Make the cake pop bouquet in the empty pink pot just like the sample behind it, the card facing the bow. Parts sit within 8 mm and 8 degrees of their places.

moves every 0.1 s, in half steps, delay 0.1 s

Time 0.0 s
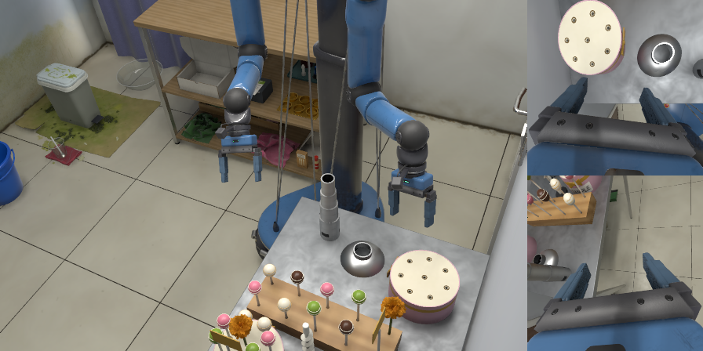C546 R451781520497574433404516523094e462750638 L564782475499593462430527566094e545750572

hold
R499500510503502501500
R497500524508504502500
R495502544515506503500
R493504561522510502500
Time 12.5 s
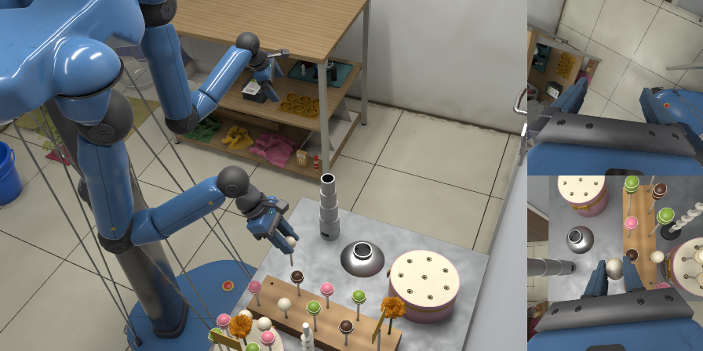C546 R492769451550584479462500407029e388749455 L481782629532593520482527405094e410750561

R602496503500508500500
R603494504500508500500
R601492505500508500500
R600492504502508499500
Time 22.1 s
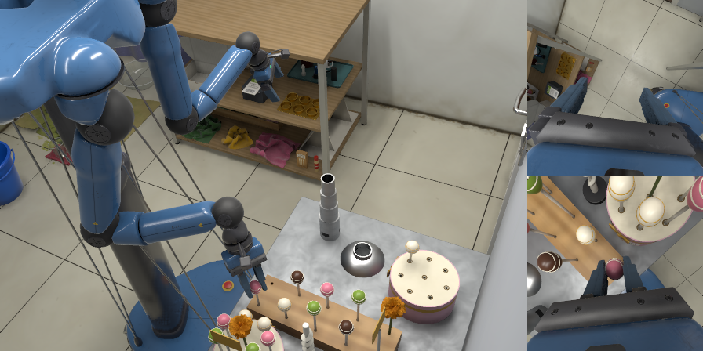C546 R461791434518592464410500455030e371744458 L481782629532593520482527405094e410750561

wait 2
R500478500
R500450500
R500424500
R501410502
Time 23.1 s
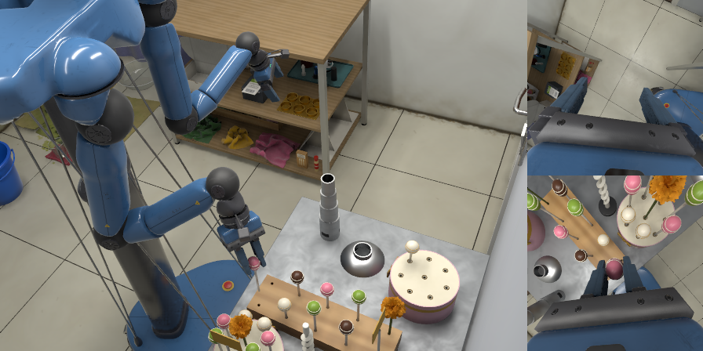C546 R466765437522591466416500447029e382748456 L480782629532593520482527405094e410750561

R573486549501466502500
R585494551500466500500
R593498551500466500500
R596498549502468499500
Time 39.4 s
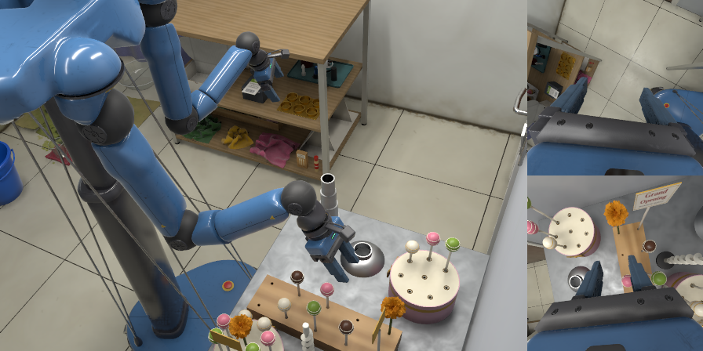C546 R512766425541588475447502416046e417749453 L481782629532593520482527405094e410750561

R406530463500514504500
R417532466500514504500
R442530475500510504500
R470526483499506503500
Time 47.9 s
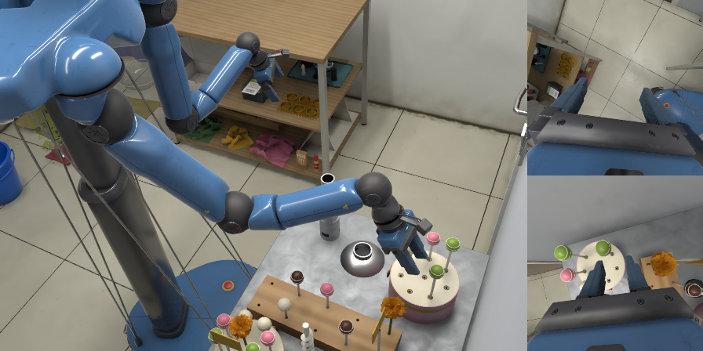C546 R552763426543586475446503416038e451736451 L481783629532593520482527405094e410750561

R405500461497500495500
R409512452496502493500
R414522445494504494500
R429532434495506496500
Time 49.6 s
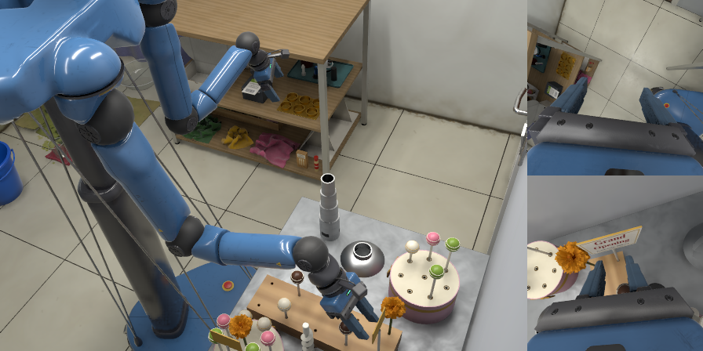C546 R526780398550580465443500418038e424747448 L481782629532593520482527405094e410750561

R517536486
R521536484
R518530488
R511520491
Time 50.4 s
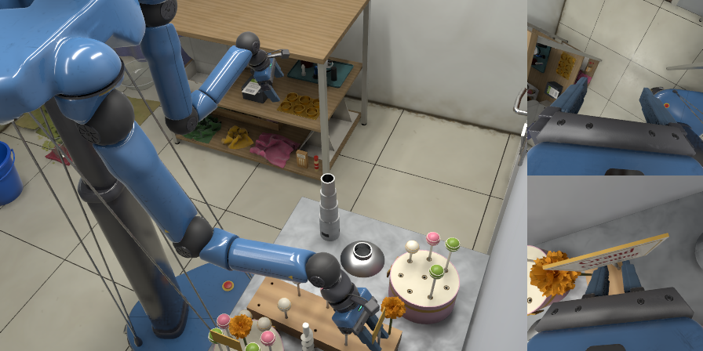C546 R532789394550580465442500418026e429745445 L481782629532593520482527405094e410750561

R498500501501500502480
hold
hold
hold
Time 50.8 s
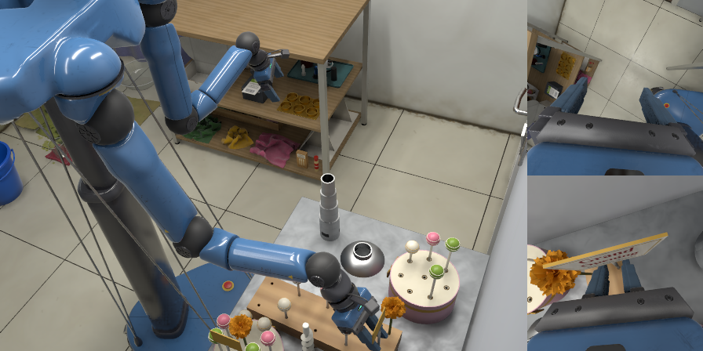C546 R531790394549580466442500418026e429745445 L481782629532593520482527405094e410750561

hold
hold
hold
hold
R500476500
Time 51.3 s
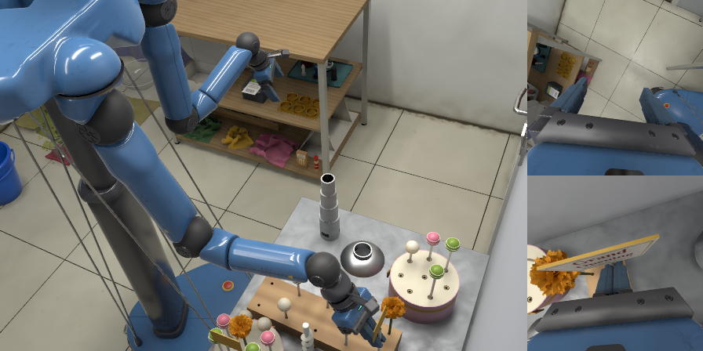C546 R531789394549580466442500418005e429745445 L481782629532593520482527405094e410750561

R500450500
R500424500
R502406499500502500500
R510400501502506499500
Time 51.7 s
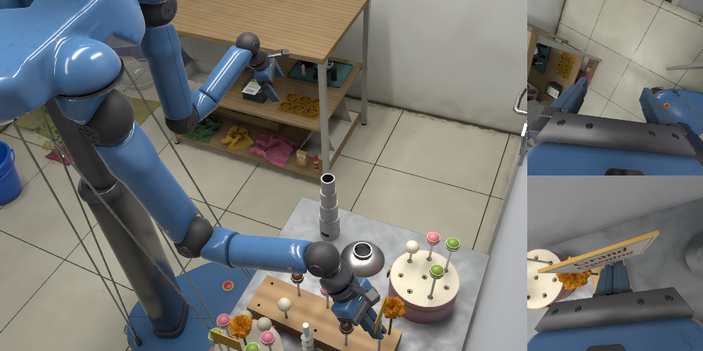C546 R531774394549580465442500418005e431744445 L481782629532593520482527405094e410750561

R523410503500508500500
R545430507500508500500
R568450510501508502500
R585464517501506502500
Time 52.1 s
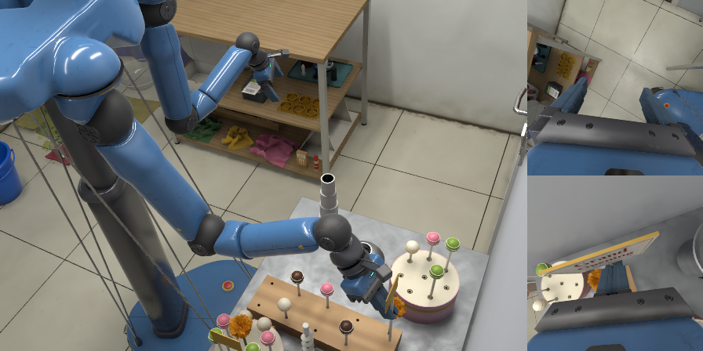C546 R541758395547580463437500422003e443739442 L480782629532593520482527405094e410750561

R596476524500504500500
R598488537500504500500
R593496549500504500500
R586504560
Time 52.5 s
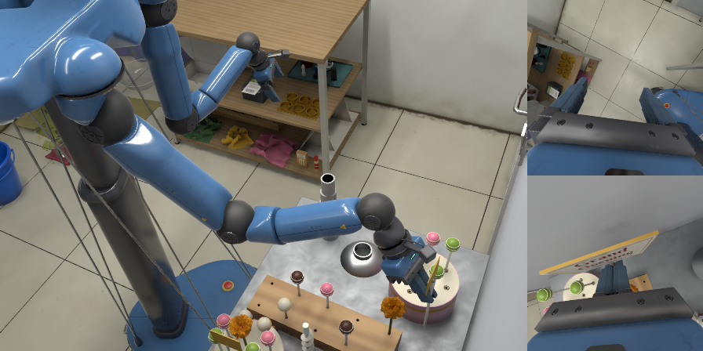C546 R562755403545581461435500424005e460728443 L481782629532593520482527405094e410750561

R577510569
R565510580502500499500
R551506588
R532506587
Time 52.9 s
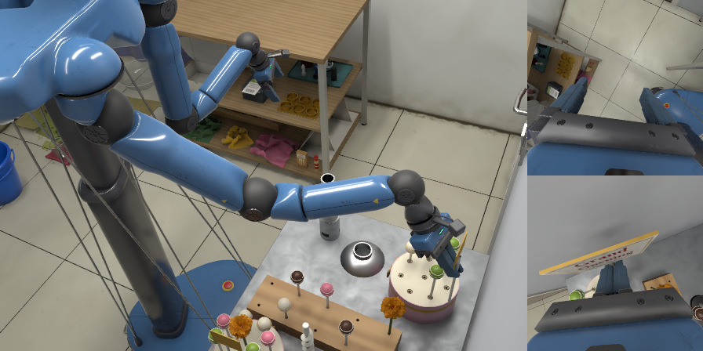C546 R577757420544581462434500425005e471717450 L481782629532593520482527405094e410750561

R516508578500500500500
R506514552
R502520524
R501516506
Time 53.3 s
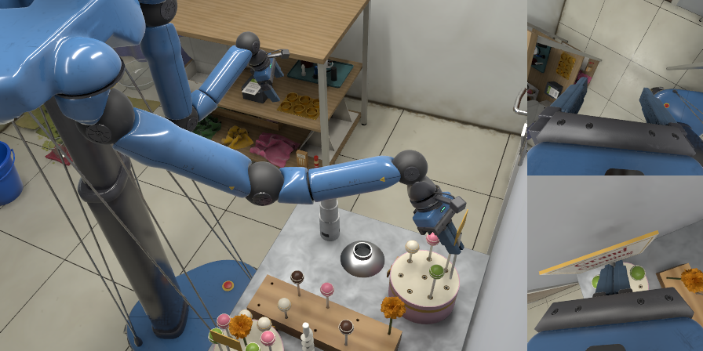C546 R579760432544581461434500425005e473716456 L481783629532593520482527405094e410750561

R500508500
hold
hold
hold
hold
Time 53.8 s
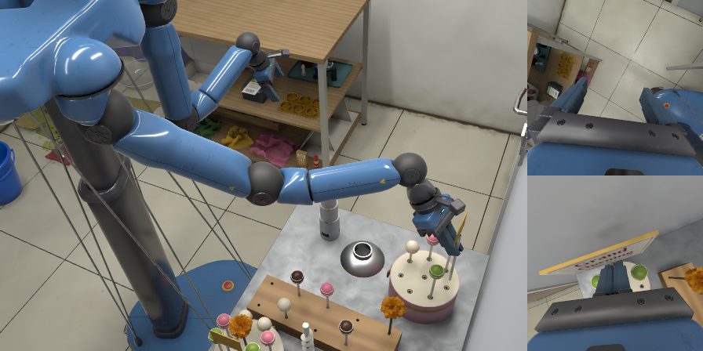C546 R579761432544581462434501425005e473716456 L481782629532593520482527405094e410750561

hold
R500500500500504500500
R501500502500508500500
R499502503499510503500
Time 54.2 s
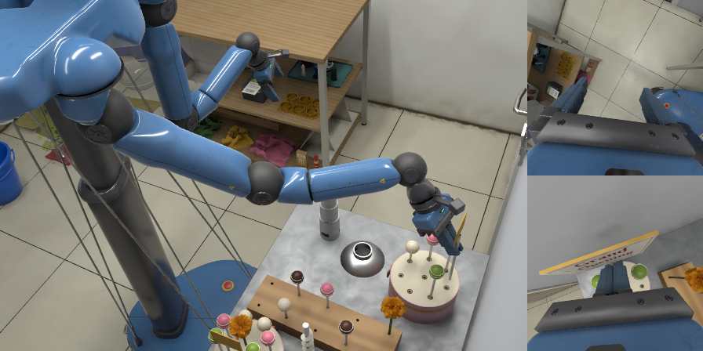C546 R579761432544581461433501426005e474715456 L481782629532593520482527405094e410750561

R499504503499508503500
R499508503
R500516500500502500500
R499542498
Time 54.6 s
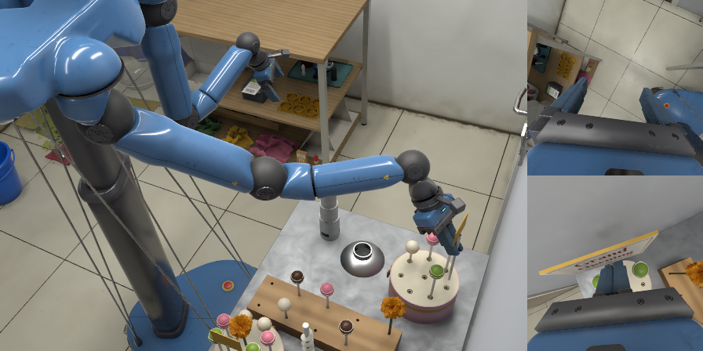C546 R579763433541581458429499429005e476713457 L481783629532593520482527405094e410750561

R500564500
R500564500
R500550500
R500536500
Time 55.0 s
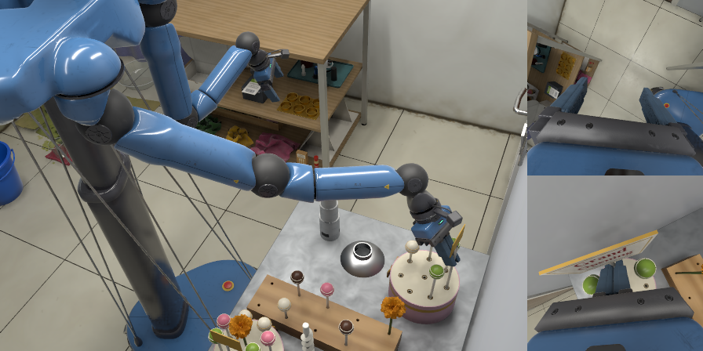C546 R579775433540581458429499430005e478709457 L481782629532593520482527405094e410750561

R498526501
R500512500
R500504500
hold
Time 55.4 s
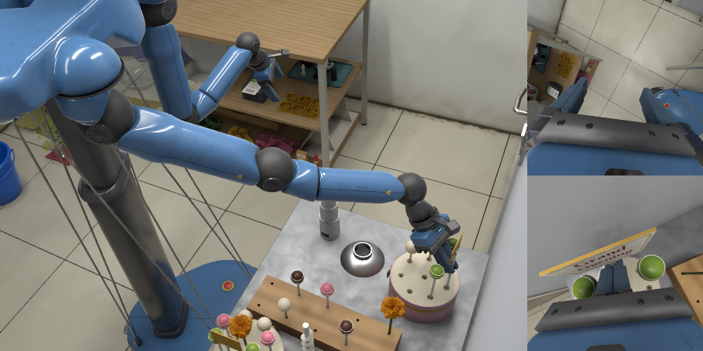C546 R579780433540581458429499430005e480706457 L481782629532593520482527405094e410750561

hold
R500500500500500500512
hold
hold
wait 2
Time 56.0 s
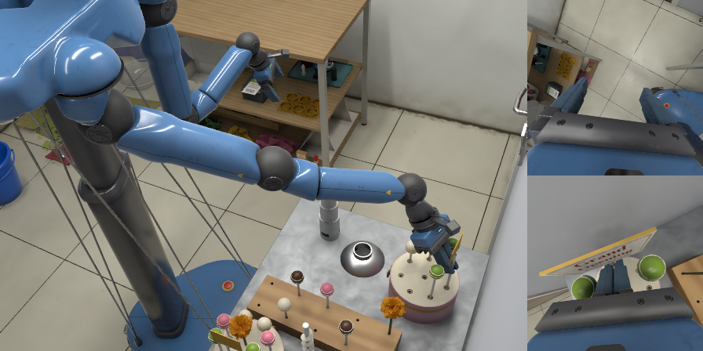C546 R579780433540581458429499430018e480706457 L481782629532593520482527405094e410750561

hold
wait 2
R491482509
R483464519
R473456522502502499500
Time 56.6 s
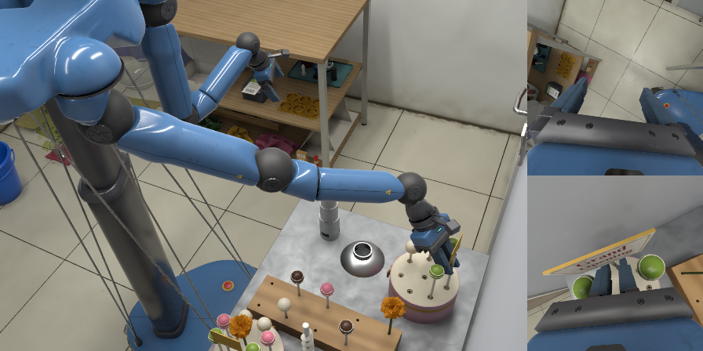C546 R578778434540581458429499430017e475713458 L481783629532593520482527405094e410750561

R464452522505504497500
R444454519507506496500
R425460514510506497500
R408472503508506498500
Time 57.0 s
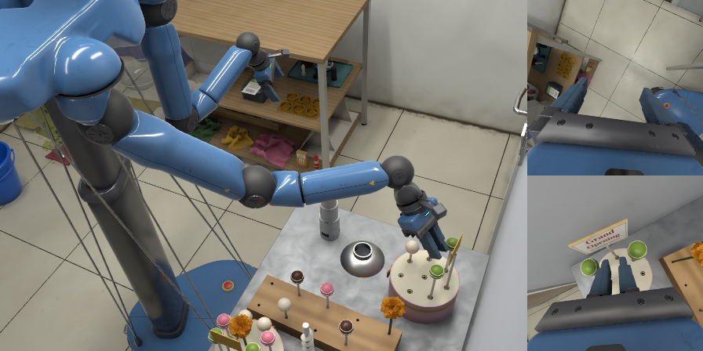C546 R568767439541582461427504432017e462727459 L481783629532593520482527405094e410750561

R398482493506504499500
R393492489505502502500
R392496487505502504500
R393502489503500505500
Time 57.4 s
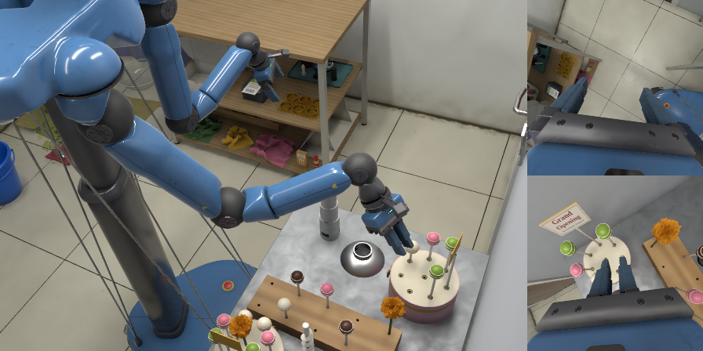C546 R546764437541584464425508434017e444740457 L481782629532593520482527405094e410750561

R393508489502498503500
R395518488500498504500
R396526487501496506500
R396530487501496506500
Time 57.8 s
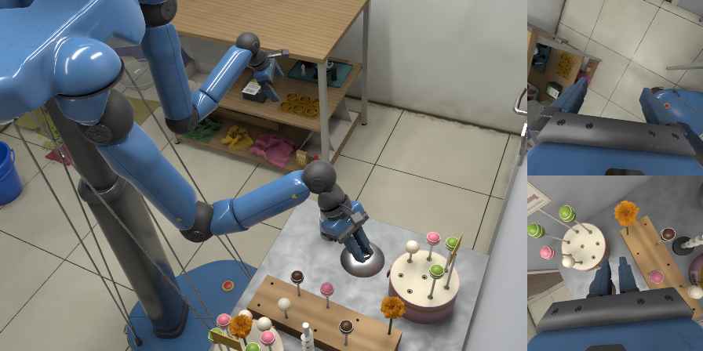C546 R523766435539586466426507433017e423747456 L481783629532593520482527405094e410750561

R396532487501496506500
R397532488501494506500
R397532488498494505500
R397532488498496505500
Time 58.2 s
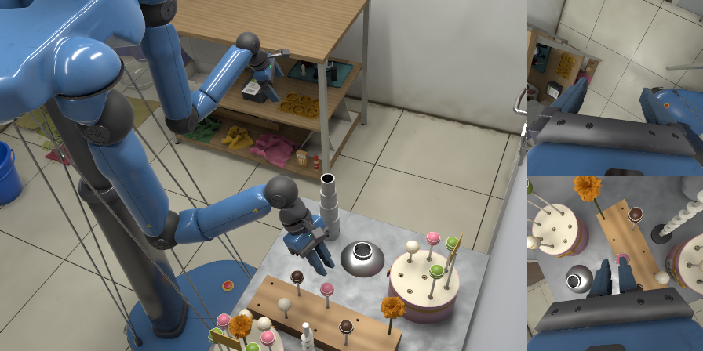C546 R500773432537587469429505429017e400750457 L481782629532593520482527405094e410750561

R400532489499496507500
R413538487
R429544484500498504500
R457542485
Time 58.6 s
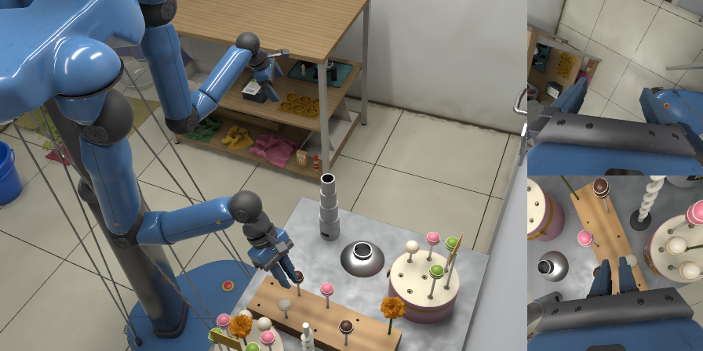C546 R479781430535589469431502428017e380747460 L480782629532593520482527405094e410750561

R483536486499500503500
R500524491
R503512496
hold
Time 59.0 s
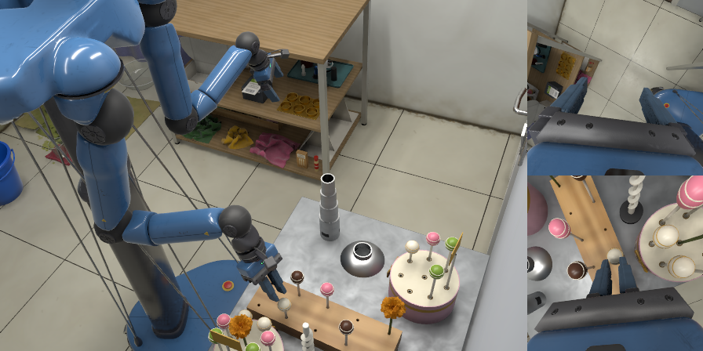C546 R476788427533589469431500427017e378747461 L481782629532593520482527405094e410750561

hold
hold
hold
R500500500500500500529
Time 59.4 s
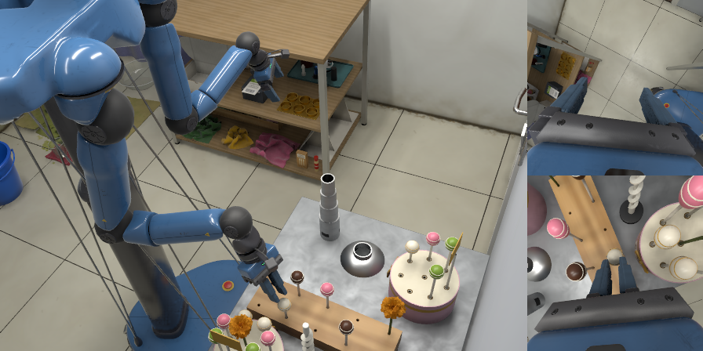C546 R475788427533589469431500427017e378747461 L480782629532593520482527405094e410750561

hold
hold
hold
R500498500
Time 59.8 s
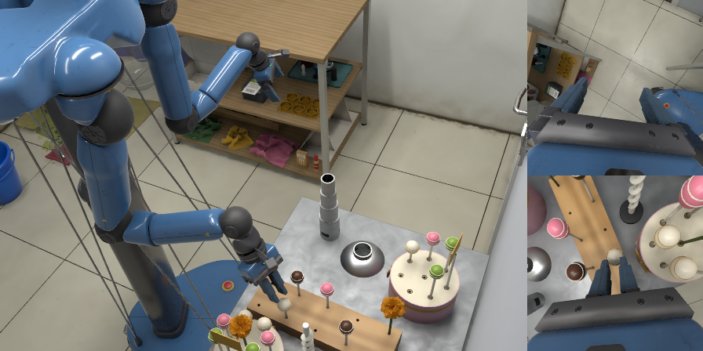C546 R476788427533589469431500427034e378747461 L481782629532593520482527405094e410750561

hold
hold
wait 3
R507522492500500500497
R515542485
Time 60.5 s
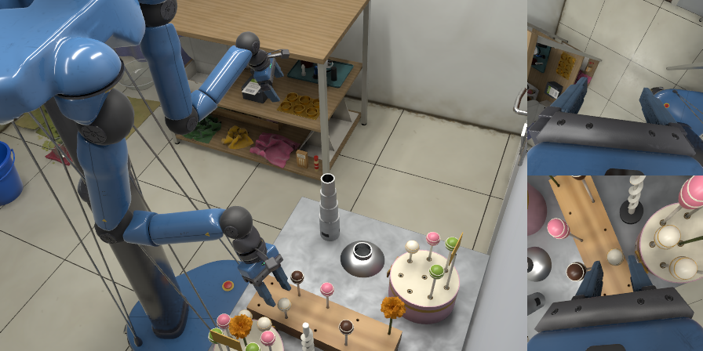C546 R476788427533589469431500427046e379747461 L481782629532593520482527405094e410750561

R515542485
R511532487498500501497
R507520492
R503506498500500500497
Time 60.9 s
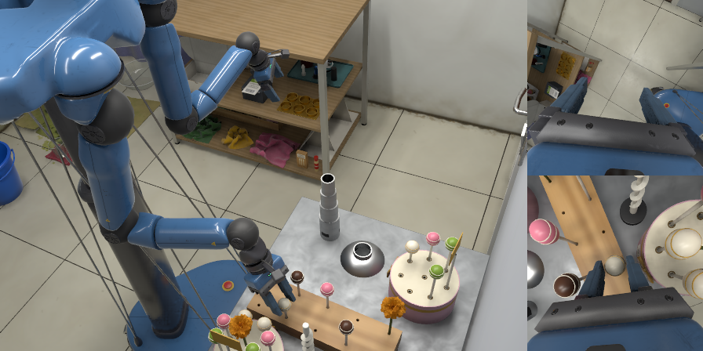C546 R479797424533589468431499427040e382747461 L481782629532593520482527405094e410750561

hold
R498498501500500500497
hold
R500498500500500500497
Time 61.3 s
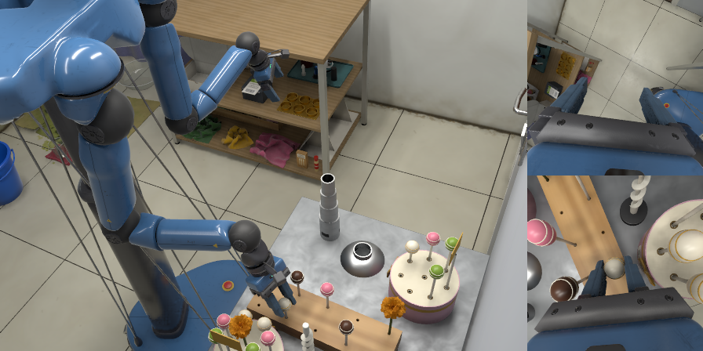C546 R479797424533589469431499427034e382748461 L480782629532593520482527405094e410750561

hold
R500500500
hold
R500500500500502500497
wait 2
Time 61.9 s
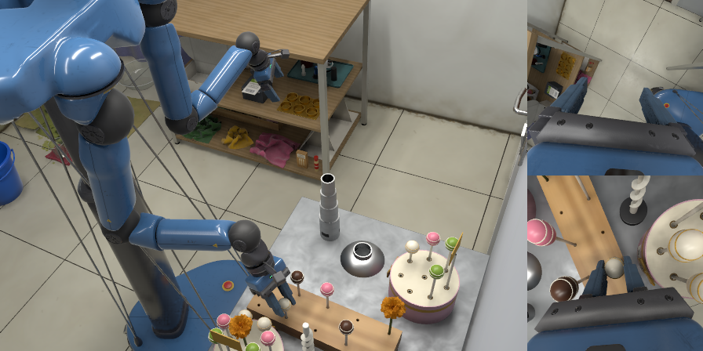C546 R479797424532589468431500428031e382748461 L480782629532593520482527405094e410750561

hold
hold
R500500500500498500497
R500500500500498500496
R500500500500500500508
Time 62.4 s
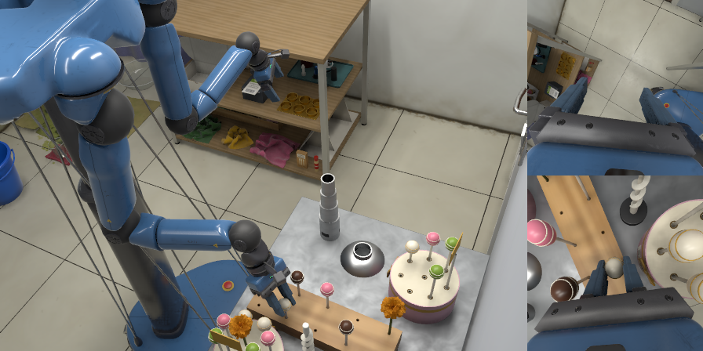C546 R479797424532589468431499428029e382748461 L481782629532593520482527405094e410750561

hold
R500500500500500500508
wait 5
R499476498
R499450498
R500424500
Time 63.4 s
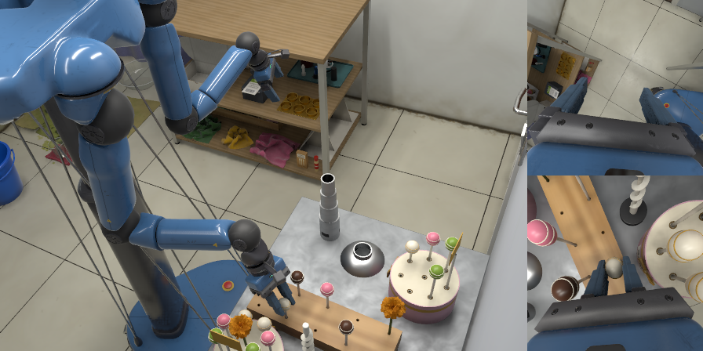C546 R479793424533589468431500427029e382748461 L481782629532593520482527405094e410750561

R500406500
R508408498
R523422492
R548440483
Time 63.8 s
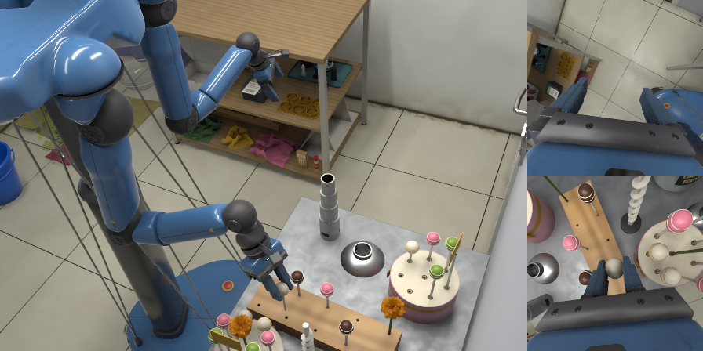C546 R480774424533589468431500427029e390749460 L480782629532593520482527405094e410750561

R571454476
R591468479500498500500
R601480485500494500500
R604492497500492500500
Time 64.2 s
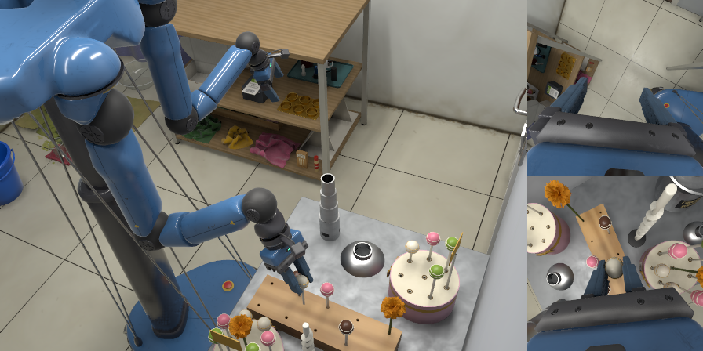C546 R497765419533589469432499427029e412749454 L481782629532593520482527405094e410750561

R603502509500490500500
R602508523499486498500
R600508536501486497500
R597508547501486497500
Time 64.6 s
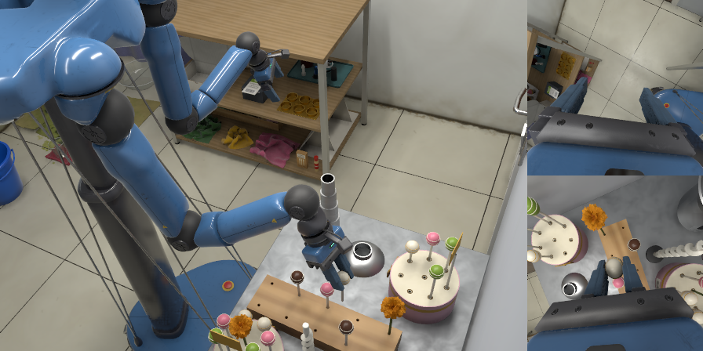C546 R520766422535589471438499421029e430746452 L481782629532593520482527405094e410750561

R594506553500484500500
R592502559500484500500
R589500561502484499500
R580504558502486499500
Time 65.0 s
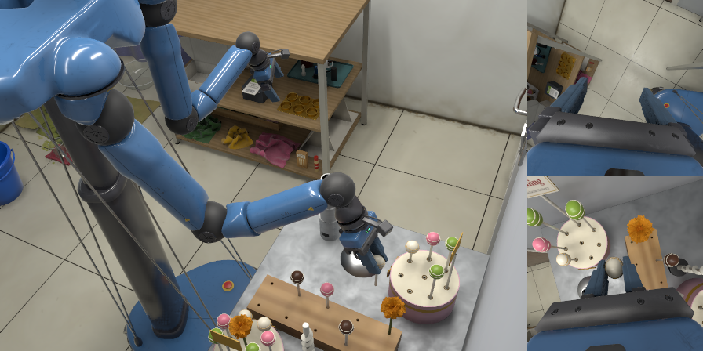C546 R541767433537589476448499415029e445739454 L481782629532593520482527405094e410750561

R570508552501488497500
R545516537
R521520518
R506516506500498500500
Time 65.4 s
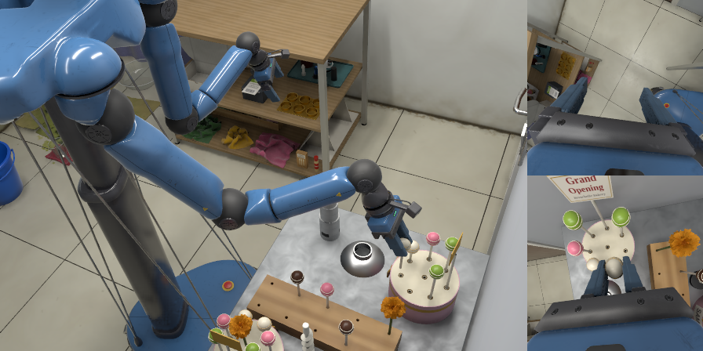C546 R554769443540589478453499412029e452735456 L481783629532593520482527405094e410750561

R501508502
hold
hold
hold
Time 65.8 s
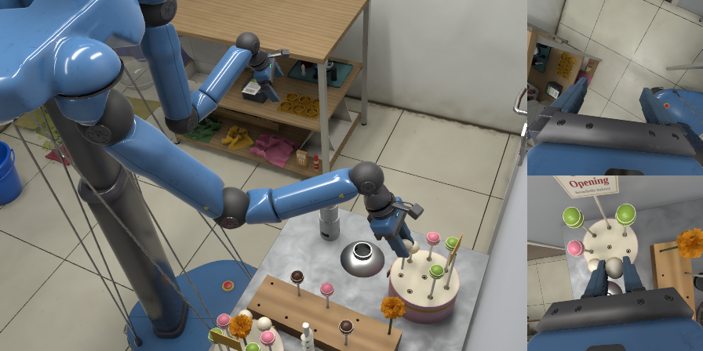C546 R554771443540589479454499411029e453735456 L481782629532593520482527405094e410750561

R499510503
R497520504498500501500
R497536502
R500550500
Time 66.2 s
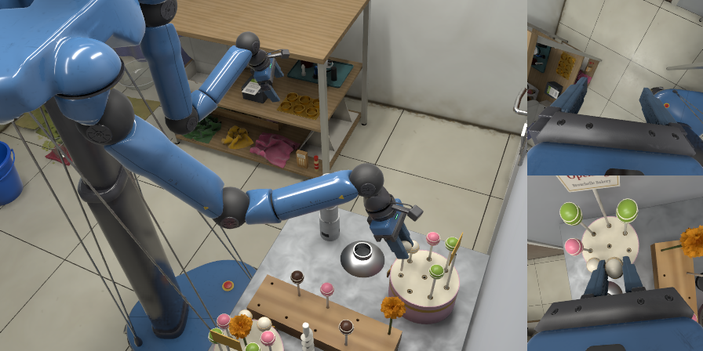C546 R554775444539589478454498411029e452735457 L481782629532593520482527405094e410750561

R499554498
R499546498
R498536501
R498528501
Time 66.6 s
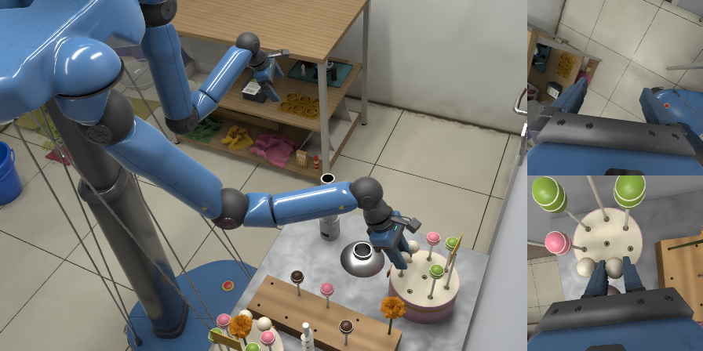C546 R554786444539589478454498411029e451736457 L481782629532593520482527405094e410750561

hold
R500502500
R500500500
hold
R500500500500500500510
hold
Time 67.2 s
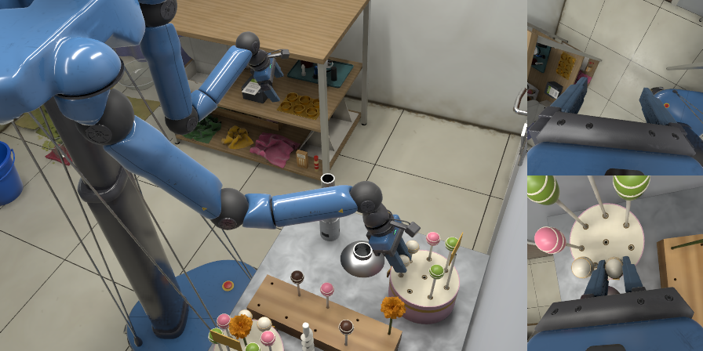C546 R554788444539589478454498411029e451736457 L481782629532593520482527405094e410750561

hold
hold
hold
hold
